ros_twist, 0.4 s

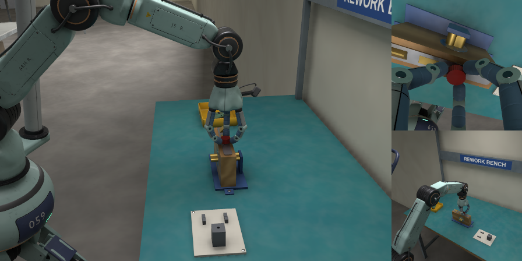R 524 216 124, 1 0 -100, 20 -98 0, 26, tips 0 -22 145, 19 8 145, -16 14 145. Base. Camera 747 -661 577, -30 85 -43, 95 32 -3

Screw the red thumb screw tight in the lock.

twist: {linear: {x: 0.000, y: 0.000, z: 0.000}, angular: {x: 0.00, y: 0.00, z: 0.00}}
gripper: {position: 0.039}
thumb: {thumb_x: 0.000, thumb_y: -0.010, thumb_z: 0.003}
index: {index_x: 0.006, index_y: 0.008, index_z: 0.002}
middle: {middle_x: -0.016, middle_y: 0.003, middle_z: 0.003}
cmd_vel: {linear: {x: 0.000, y: 0.000}, angular: {z: 0.000}}
